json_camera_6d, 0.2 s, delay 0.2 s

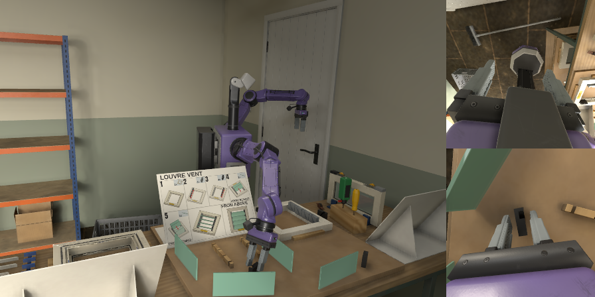R 109 400 1162, -26 96 -7, -78 -17 61, 36. L 498 -131 2208, -3 98 22, 14 22 -96, 94. Base. Camera 708, 3 -98 -22
{"right": {"position": [0.109, 0.400, 1.162], "rotation": [-0.575, -0.209, -0.791, -0.776, -0.165, 0.608], "gripper": 0.036}, "left": {"position": [0.498, -0.131, 2.208], "rotation": [0.989, -0.001, 0.146, 0.143, 0.221, -0.965], "gripper": 0.094}, "base": [0.000, 0.000, 0.000]}

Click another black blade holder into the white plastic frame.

{"right": {"position": [0.109, 0.400, 1.162], "rotation": [-0.574, -0.209, -0.791, -0.777, -0.164, 0.607], "gripper": 0.003}, "left": {"position": [0.498, -0.131, 2.209], "rotation": [0.989, -0.001, 0.147, 0.143, 0.220, -0.965], "gripper": 0.094}, "base": [0.000, 0.000, 0.000]}
